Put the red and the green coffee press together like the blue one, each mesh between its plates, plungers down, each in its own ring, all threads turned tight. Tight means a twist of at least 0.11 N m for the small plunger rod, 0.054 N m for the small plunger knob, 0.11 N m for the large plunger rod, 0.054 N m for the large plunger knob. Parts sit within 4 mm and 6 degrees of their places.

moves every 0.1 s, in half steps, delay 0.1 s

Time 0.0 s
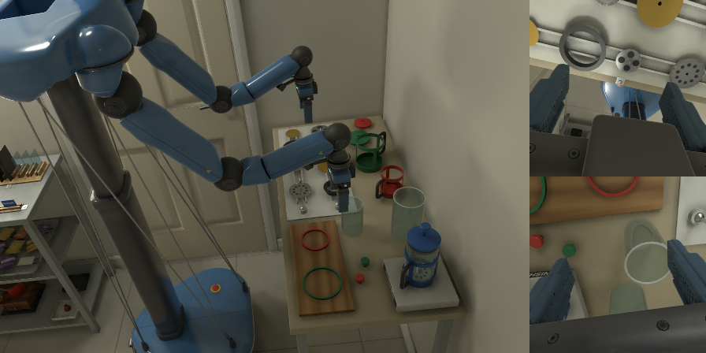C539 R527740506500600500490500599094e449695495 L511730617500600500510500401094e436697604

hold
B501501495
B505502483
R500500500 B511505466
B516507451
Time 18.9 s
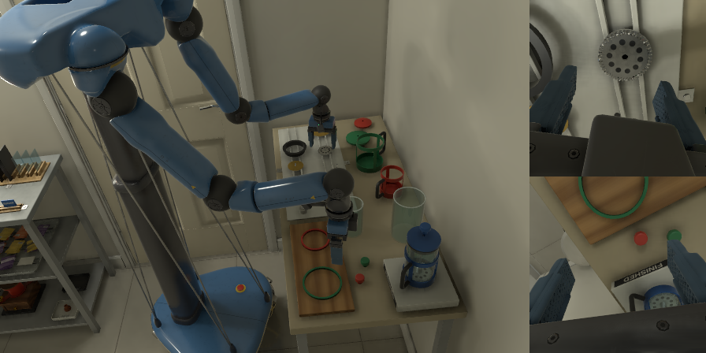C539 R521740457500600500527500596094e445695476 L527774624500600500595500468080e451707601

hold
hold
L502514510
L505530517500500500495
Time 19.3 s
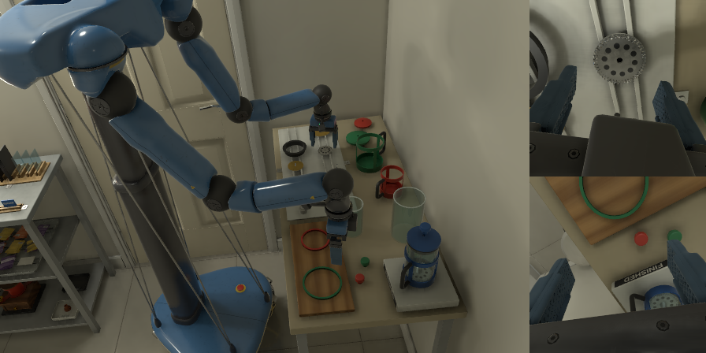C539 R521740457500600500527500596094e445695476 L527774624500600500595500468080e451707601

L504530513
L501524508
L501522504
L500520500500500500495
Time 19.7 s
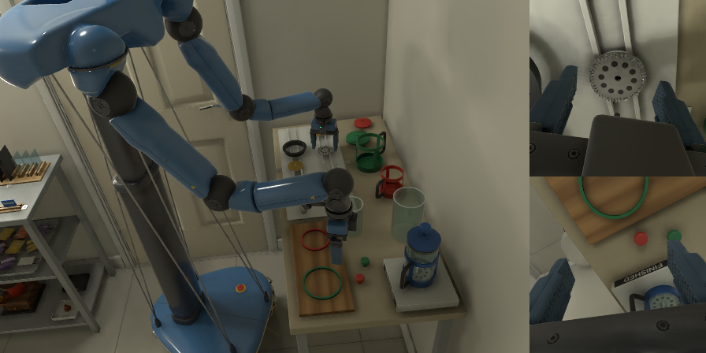C539 R521740457500600500527500596094e445695476 L528781627500600500595500468075e454706602

L500512498
L500502500
hold
L498500500500500500495
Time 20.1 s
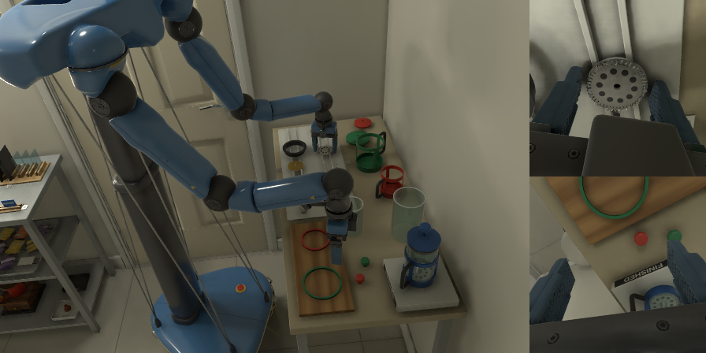C539 R521740457500600500527500596094e445695476 L528783627500600500595500468070e454706603

hold
L500500500500500500495
L500498500
L500498500500500500495
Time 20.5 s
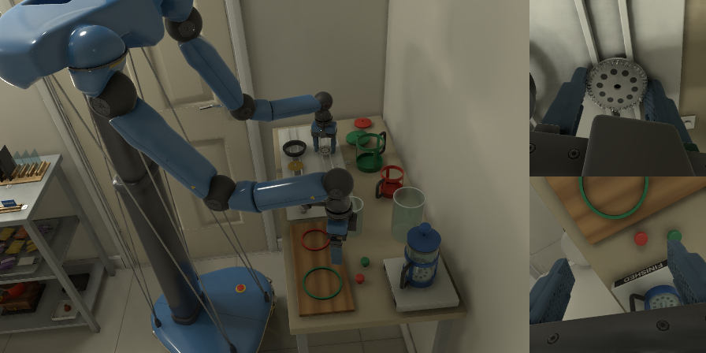C539 R521740457500600500527500596094e445695476 L528783627500600500595500468060e454706602

hold
L500496500500500500495
L500478500
L498460500
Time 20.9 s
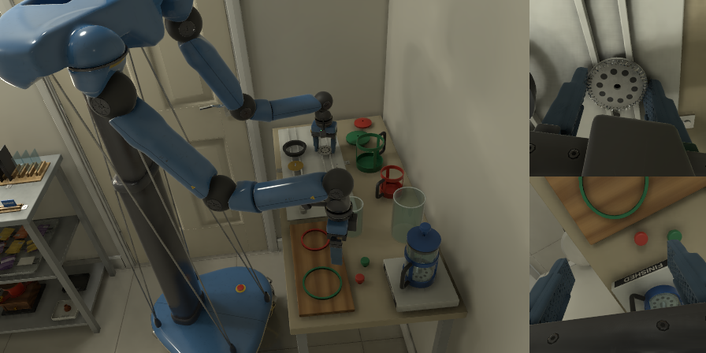C539 R521740457500600500527500596094e445695476 L528782627500600500595500468059e453706602

L498456500
L500464500
L500480500
L500494500
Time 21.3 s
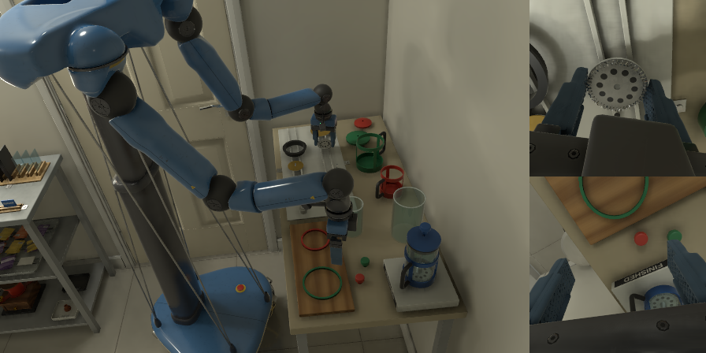C539 R521740457500600500527500596094e445695476 L528774627500600500595500468059e452707602

hold
hold
L472498481500504500500
L440496462500508500500
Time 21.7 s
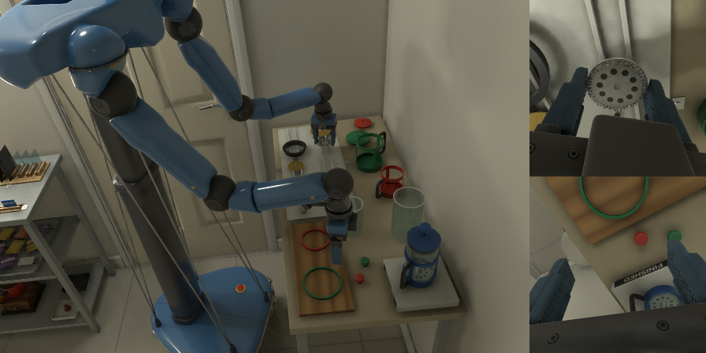C539 R521740457500600500527500596094e445695476 L527773627500600500595500468059e450708601

L417494448500512500500
L405492438500514500500
L405502438500514500500
L415512444500514500500
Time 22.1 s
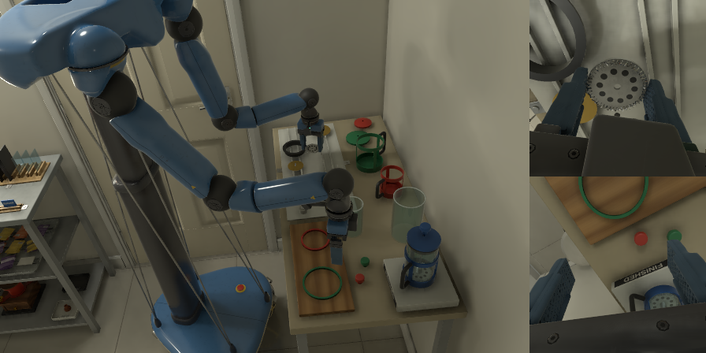C539 R521740457500600500527500596094e445695476 L509772614500600500591500459059e429712594

L436520459500510500500
L456522471500508500500
L479514486
hold
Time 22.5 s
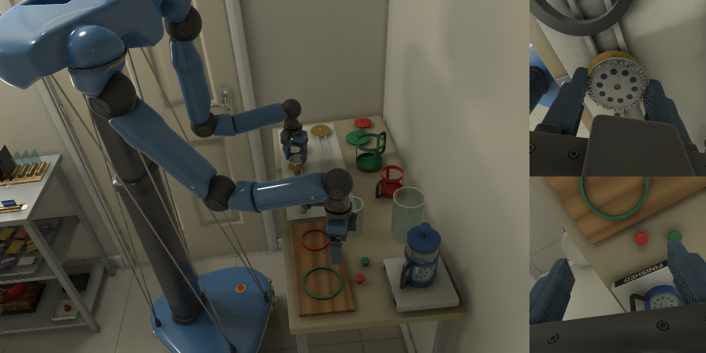C539 R521740457500600500527500596094e445695476 L496776606501600501588500452059e417713591

hold
hold
L500504500
L500508500
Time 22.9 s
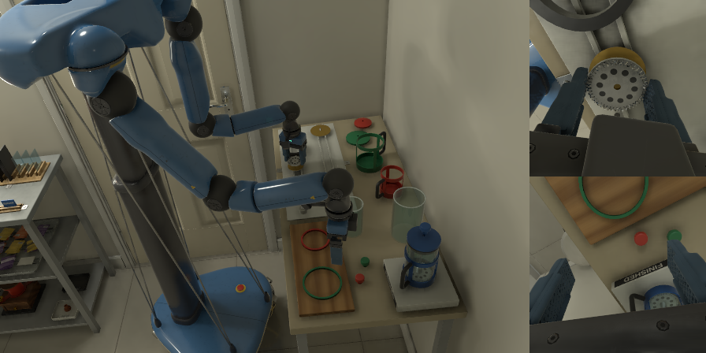C539 R521740457500600500527500596094e445695476 L496777606501600501588500452059e417713591

L500508500
L500508500
L500510500
L500512500
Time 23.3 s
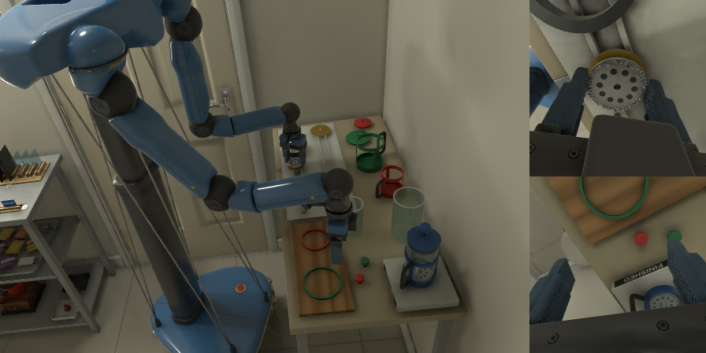C539 R521740457500600500527500596094e445695476 L496779606501600501588500452059e418713591

L500514500
L500516500
hold
hold
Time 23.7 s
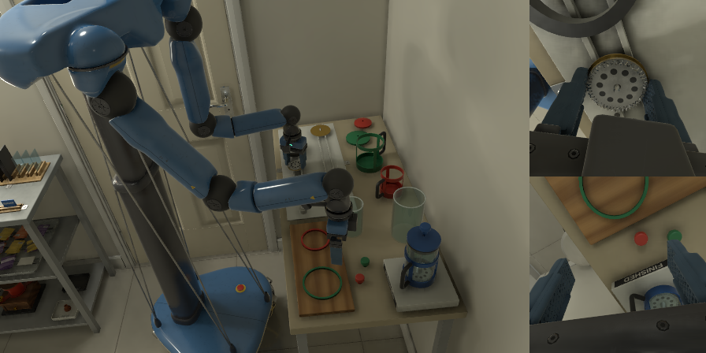C539 R521740457500600500527500596094e445695476 L496782606500600501588500452059e418713591

L500502500500500500512
hold
hold
hold
hold
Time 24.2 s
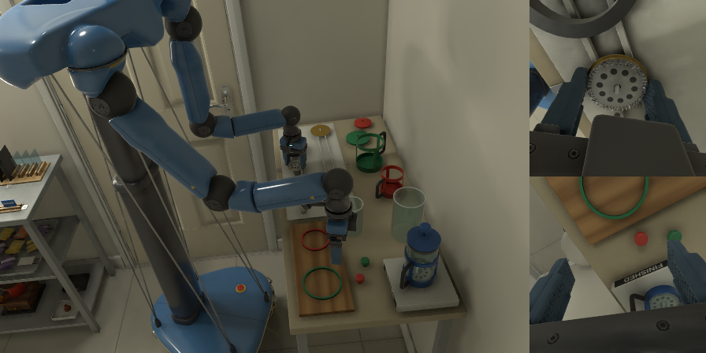C539 R521740457500600500527500596094e445695476 L496782606500600501588500452071e418713591

hold
L498494500
L498472500
L502450500500506500500
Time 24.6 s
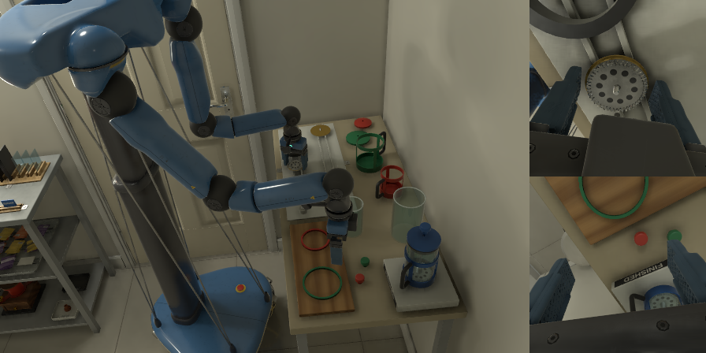C539 R521740457500600500527500596094e445695476 L496781606500600501588500452071e418713591

L509462496502524498500
L517484491503546495500
L532490484507566493500
L547488477509580492500
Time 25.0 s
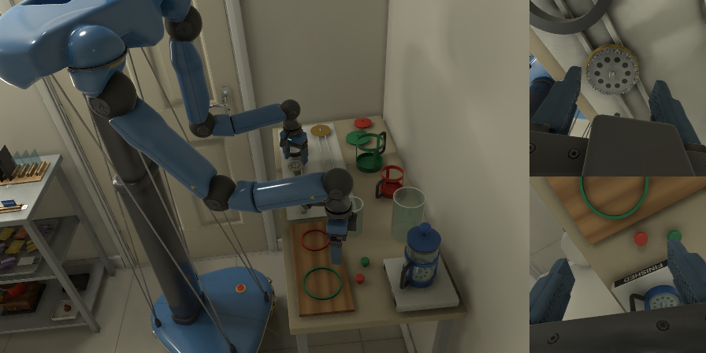C539 R521740457500600500527500596094e445695476 L499774605503600502573499432071e418713591

L557486469511588492500
L565484464515590491495
L568484461517592493500
L572482460517592495500
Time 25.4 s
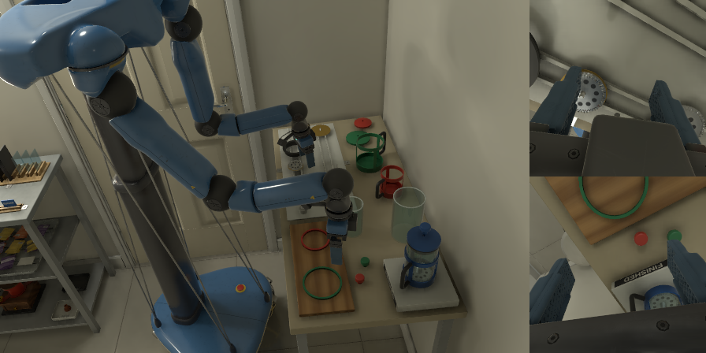C539 R521740457500600500527500596094e445695476 L512771598513599507514505401071e426713592

L574480460520592496495
L576480458524592496500
L576480458526592497495
L576480458526590499500
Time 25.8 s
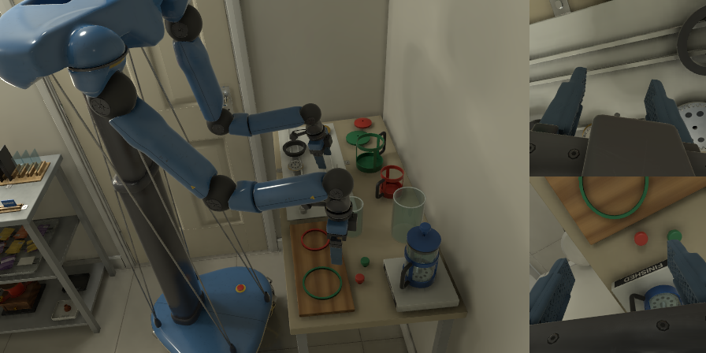C539 R521740457500600500527500596094e445695476 L529767589522597511448521418057e438711590

L576480458529588501495
L576480458531590500500
L574478458533590500495
L574478460535588502500
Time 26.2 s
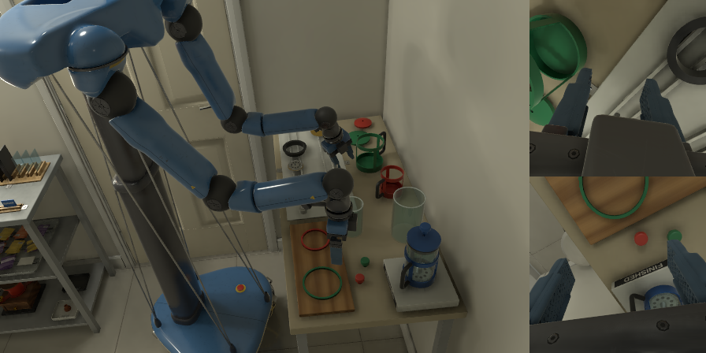C539 R521740457500600500527500596094e445695476 L546763579530594515409533476047e451708586

L572480460537586503495
L568482461540586505500
L563482464542584505495
L557482469542580505500
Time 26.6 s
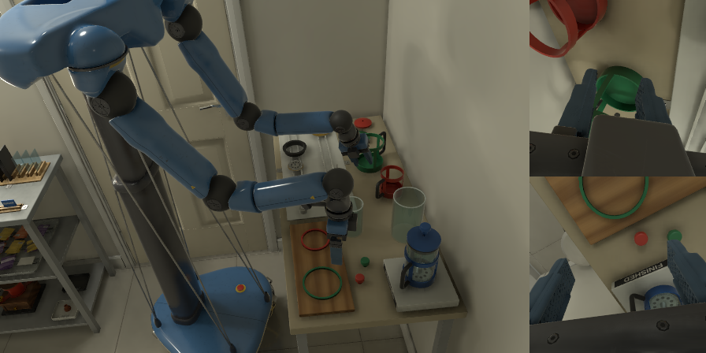C539 R521740457500600500527500596094e445695476 L562759571539590520415526546037e463702580

L544486476538568505496
L531490482531556504500
L519494490523542504500
L509496496517528503500
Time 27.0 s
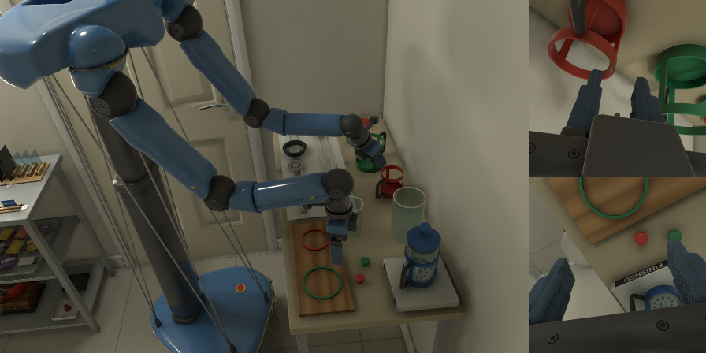C539 R521740457500600500527500596094e445695476 L571756566545586523447505585033e468698577

L504496499508514501500
hold
hold
L500500500
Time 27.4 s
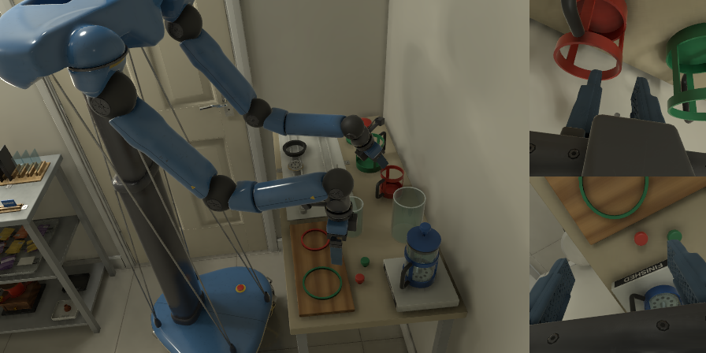C539 R521740457500600500527500596094e445695476 L572756566547585523455500590033e469698577

L502502502
L507518507
L514536512
L517538513
L516532511
